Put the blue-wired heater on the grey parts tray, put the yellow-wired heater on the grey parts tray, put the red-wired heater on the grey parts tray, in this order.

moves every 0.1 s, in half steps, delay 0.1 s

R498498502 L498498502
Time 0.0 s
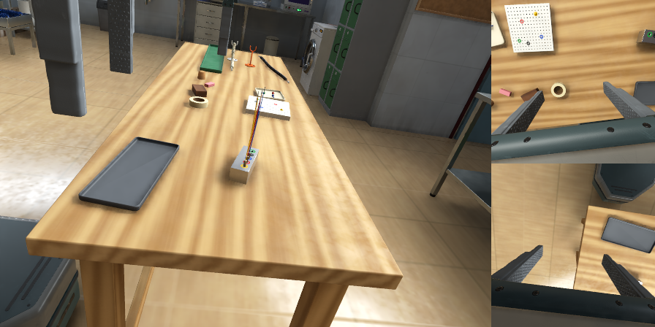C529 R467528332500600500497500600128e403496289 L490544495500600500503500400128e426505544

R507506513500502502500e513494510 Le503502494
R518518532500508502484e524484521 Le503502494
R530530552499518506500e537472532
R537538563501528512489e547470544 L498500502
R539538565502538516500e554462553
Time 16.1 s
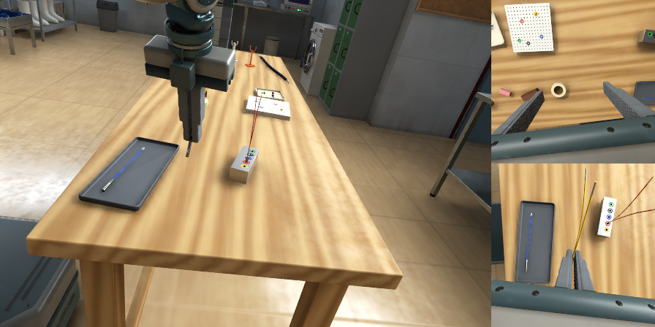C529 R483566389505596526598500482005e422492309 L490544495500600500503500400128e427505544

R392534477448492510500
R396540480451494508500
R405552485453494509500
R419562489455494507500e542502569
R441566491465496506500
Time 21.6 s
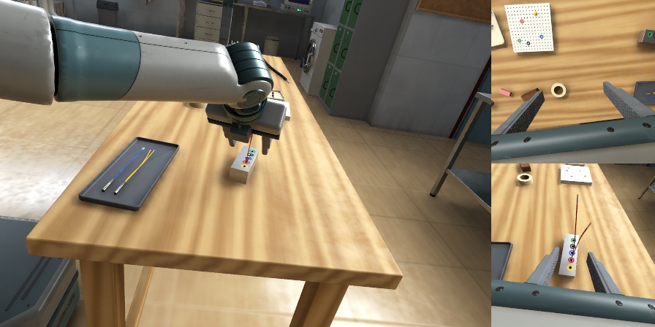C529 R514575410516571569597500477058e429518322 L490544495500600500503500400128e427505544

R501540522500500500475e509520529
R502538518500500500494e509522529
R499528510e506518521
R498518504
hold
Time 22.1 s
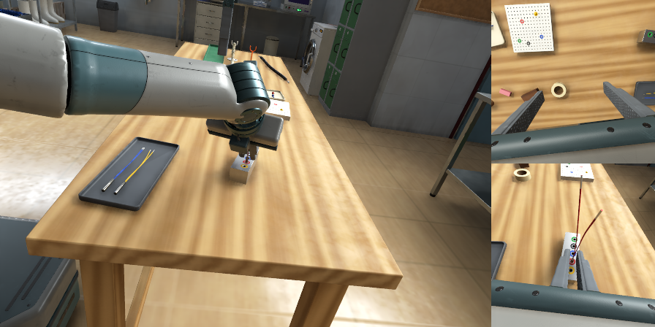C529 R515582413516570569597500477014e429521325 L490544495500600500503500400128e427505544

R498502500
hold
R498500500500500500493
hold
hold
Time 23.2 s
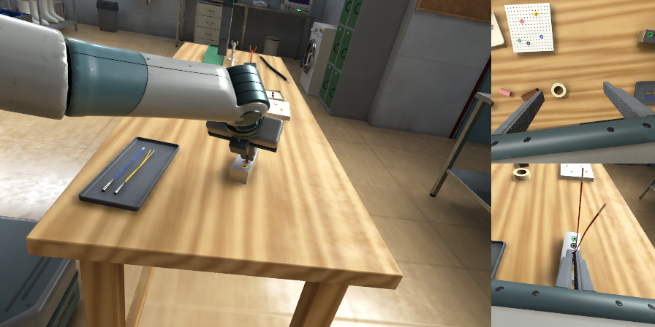C529 R515582413516570569597500477006e430521325 L490544495500600500503500400128e426505544

R476424481492500501500
R456428465484498502500
R435444450473496505500
R420462446463494508500
R412478446456494511500
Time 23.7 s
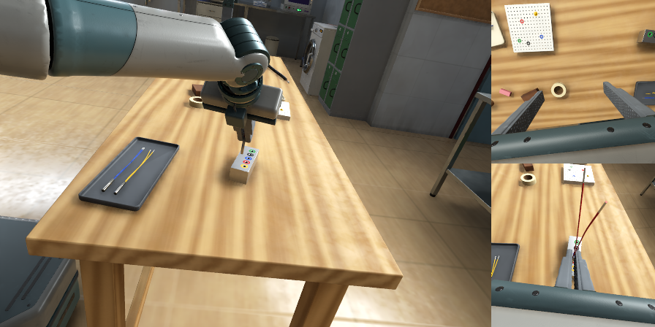C529 R510569409515575564597499477006e428511319 L490544495500600500503500400128e426505544

R407490447452494511500
R405498449450494510500
R405504449450494510500
R405506451450494510500e502442504
R405510451450494510500e505448511
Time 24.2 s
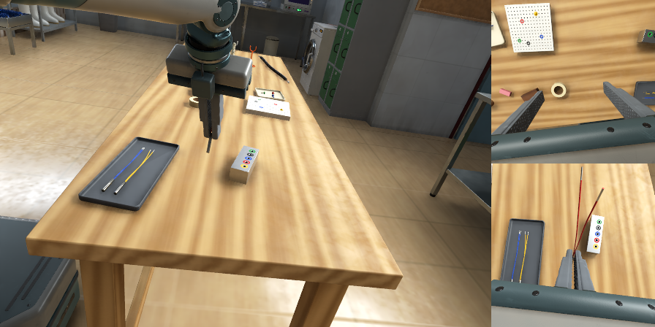C529 R492567399508592538598499481006e426497313 L490544495500600500503500400128e427505544

R405516453450494510500e508454517
R405522453450494510500e511458523
R409530455451494508500e517472530
R412538458451494508500e523482541
R422550463451494508500e530494552
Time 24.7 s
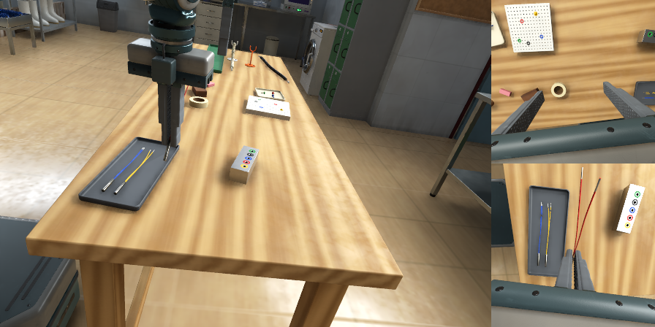C529 R474571389502600507599499485006e426487315 L490544495500600500503500400128e427505544

R433560468455494507500e534504558
R452564476463496506500
R468560484475498503500
R483542492
hold
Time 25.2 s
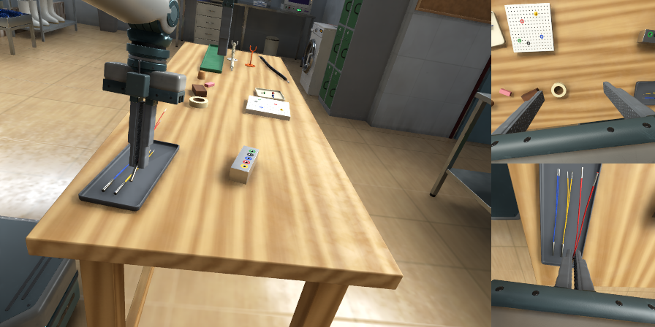C529 R462582383498598479599500489006e431488324 L490544495500600500503500400128e427505544

hold
hold
hold
R498512500498498500500
R498524500498496502500
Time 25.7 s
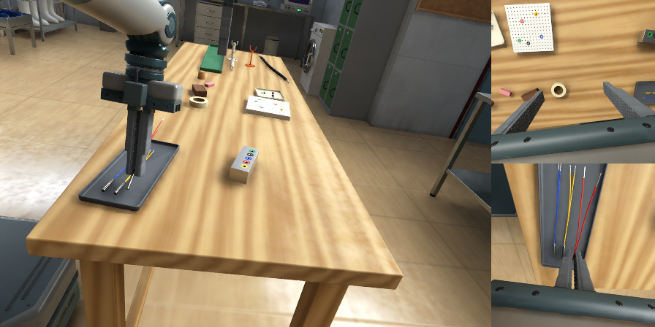C529 R461585383498597477599500489006e432489325 L490544495500600500503500400128e427505544

R498530502
R500526504
R500520504
R498514504500500498511
R498508502
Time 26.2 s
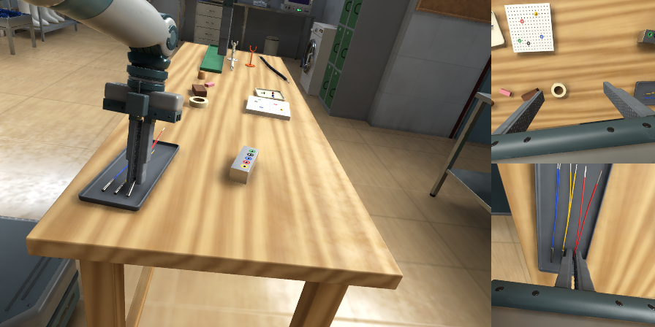C529 R461591383497597475600501490006e433492327 L490544495500600500503500400128e427505544

R498504502
hold
R498494502
R496472502502500500500
R494444503506500501540
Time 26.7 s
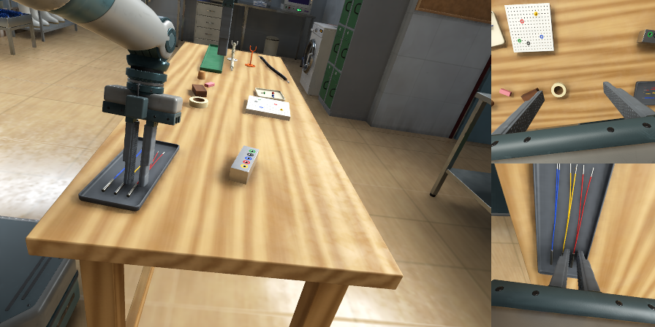C529 R461591384498597476600500490017e433493327 L490544495500600500503500400128e427505544

R485416508512500499540
R472400513518500498540
R462396518523500497511e466450448
R454402519524500499500e464452449
R454416519520500498500e469462458
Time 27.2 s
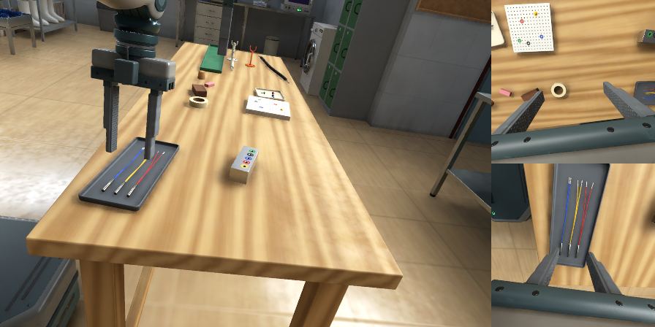C529 R457575386499599486600499490060e429486320 L490544495500600500503500400128e427505544

R458434517516500500500
R468458512
hold
R492490503
hold
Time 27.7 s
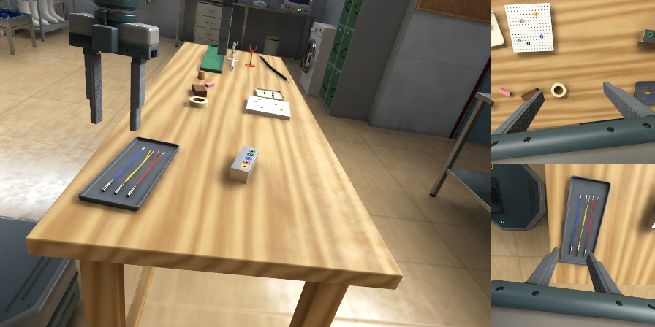C529 R451565389500600494600500490060e424480314 L490544495500600500503500400128e427505544

hold
hold
hold
hold
hold
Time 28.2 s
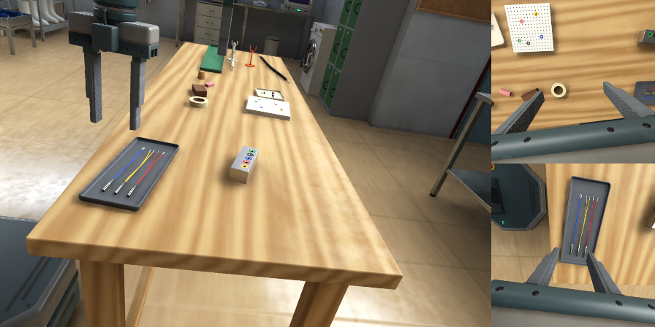C529 R451564389499600494600500490060e424480314 L490544495500600500503500400128e427505544

hold
hold
hold
hold
hold
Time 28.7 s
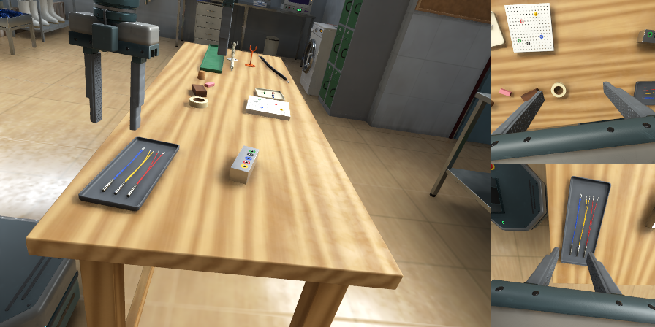C529 R451564389499600494600500490060e424480314 L490544495500600500503500400128e427505544

done
